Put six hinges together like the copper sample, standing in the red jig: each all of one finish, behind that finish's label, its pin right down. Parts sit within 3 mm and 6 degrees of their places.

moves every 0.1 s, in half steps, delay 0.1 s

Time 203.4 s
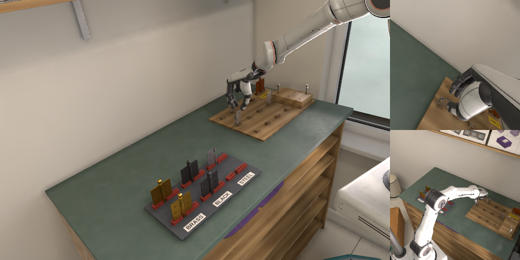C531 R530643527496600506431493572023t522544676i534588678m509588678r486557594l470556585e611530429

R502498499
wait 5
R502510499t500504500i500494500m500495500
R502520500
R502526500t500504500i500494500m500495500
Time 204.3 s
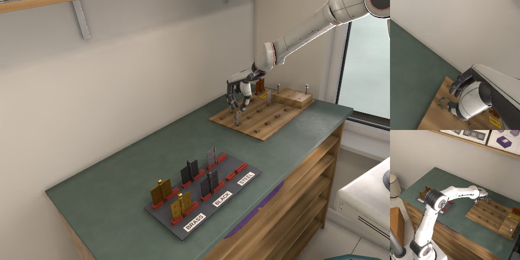C531 R530645526496600506431493572019t522546676i534586678m509586678r486557594l470556585e610530429

R502526500500500502500t500504500i500494500m500495500
R502520499i500494500m500495500
R502510499t500504500i499493499m500495500
R502502499t500504500i499494499m500495500
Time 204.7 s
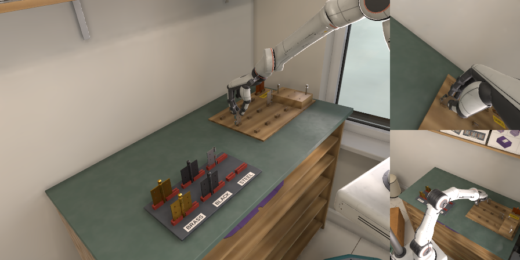C531 R530650527496600505431493572007t522550676i534578679m509580678r486557594l470556585e609532432

Rt500504500m500495500
Rt499504500i500500501m500496500
Rt500505498i499498499m499498498r500500499l500500499
Rt501513495i498494497m499495496r500500496l500500496
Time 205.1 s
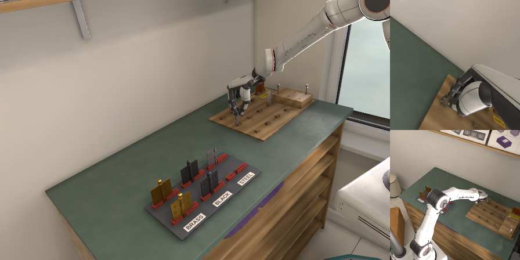C531 R530650527496600505431493572001t522553677i534575679m509575678r486557594l470556585e609532432

Rt502518493i498490495m499492495l501500496
R502498499r500500496l501501496
Rr500500496l501501496
R502496499r500500496
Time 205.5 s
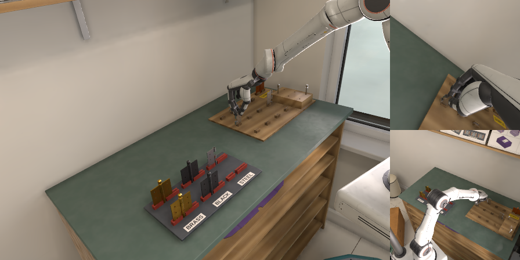C531 R530651527496600505431493572000t522555676i534574677m509575677r486557589l470557581e609532432

R502484499r500501496l501501497
R500468498r500501496l500501497
R500450494
R496440484r500501496l500501497
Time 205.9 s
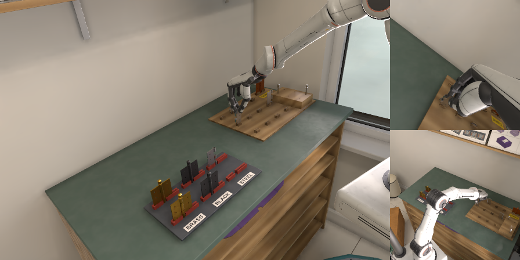C531 R530646526495600506431493572000t522555676i534574677m509575677r486557584l470558576e610531430

R489446468
R483462452r499501497l500501497
R472482431r499502498
R465494417
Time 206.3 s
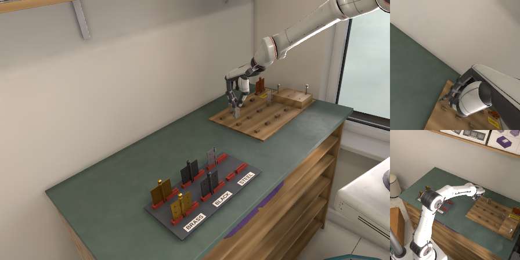C531 R527636518495600506431493572000t522555676i534574677m509575677r486558580l469559573e613527423

R464502406
R462502404i497491497r500502499
R461502403
R460502405
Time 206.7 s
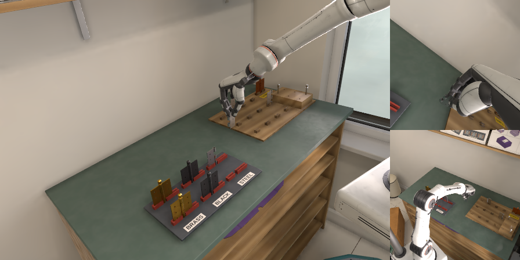C531 R519637498496600506431492572000t522555676i533574678m509575677r486560579l469559572e614524414

R461504403
R462504406
R466502413
R472504425
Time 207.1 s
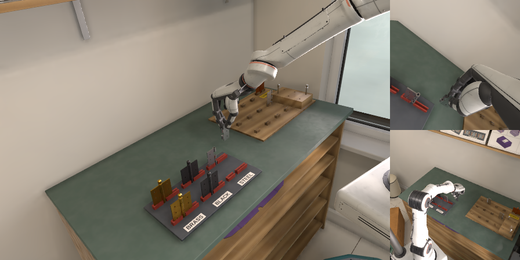C531 R510638477496600507431492572000t522555676i533574678m509574677r486561579l469559572e614522407

R479508443
R486514459
R492520475
R497524487
